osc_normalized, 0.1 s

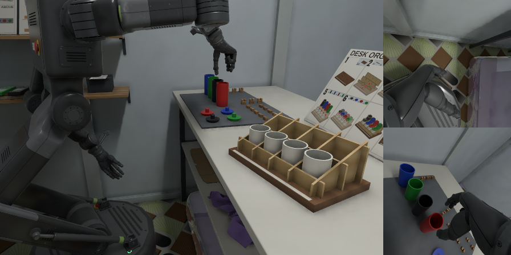R 598 -156 928, 6 2 -100, 99 9 6, 68, tips 15 5 124, 24 88 125, 6 88 125, -10 40 66, -21 39 59. L 219 192 410, 46 -74 -48, -18 -61 77, 96, tips 15 12 123, 21 -106 124, 4 -106 125, -13 -107 122, -28 -104 102. Base. Camera -211 -1010 1091, 56 75 -34, 80 -60 -1

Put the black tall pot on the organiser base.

[0.071, 0.143, -0.021, -0.010, 0.007, 0.054, -0.43, 0.000, 0.000, 0.000, 0.000, 0.000, 0.000, 0.000, 0.000, 0.000, 0.000, 0.000, 0.000, 0.000, 0.000, 0.000, 0.002, 0.002, -0.002, 0.000, 0.000, 0.000, -1.00, 0.000, 0.000, 0.000, 0.000, 0.000, 0.000, 0.000, 0.000, 0.000, 0.000, 0.000, 0.000, 0.000, 0.000, 0.000, 0.000, 0.000, 0.000]
